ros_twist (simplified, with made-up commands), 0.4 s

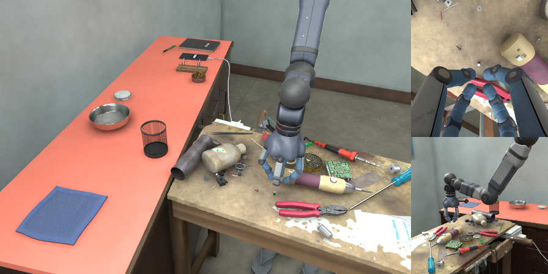R 452 33 69, 5 0 -100, 0 100 0, 21, tips 0 -19 146, 18 0 146, 0 18 146, -18 0 146. Base. Camera 1114 98 667, -74 -32 -59, -39 92 0

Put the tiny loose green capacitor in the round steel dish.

twist: {linear: {x: 0.000, y: -0.007, z: -0.112}, angular: {x: 0.00, y: 0.11, z: 0.00}}
gripper: {position: 0.021}
thumb: {thumb_x: 0.000, thumb_y: 0.000, thumb_z: 0.000}
index: {index_x: 0.000, index_y: 0.000, index_z: 0.000}
middle: {middle_x: 0.000, middle_y: 0.000, middle_z: 0.000}
ring: {ring_x: 0.000, ring_y: 0.000, ring_z: 0.000}
cmd_vel: {linear: {x: 0.000, y: 0.000}, angular: {z: 0.000}}
